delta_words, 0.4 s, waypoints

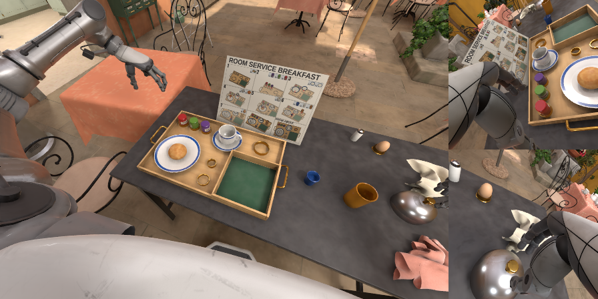R 669 519 188, 0 100 0, 71 0 70, 47, tips 14 20 134, 25 83 136, 7 83 135, -11 43 71. L -298 411 595, 2 100 0, -100 2 0, 95, tips 10 5 134, 26 -106 136, 6 -107 135, -11 -44 71. Base. Head 14 54. Camera 1458, 0 81 58, 100 0 0

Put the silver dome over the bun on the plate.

R down 6 open 1t500500500i500499500m500499500r500500501 L left 35 up 6 away 10 cw 5 tipleft 1 close 1t500500500i500499500m500500500r500500500 B500500500
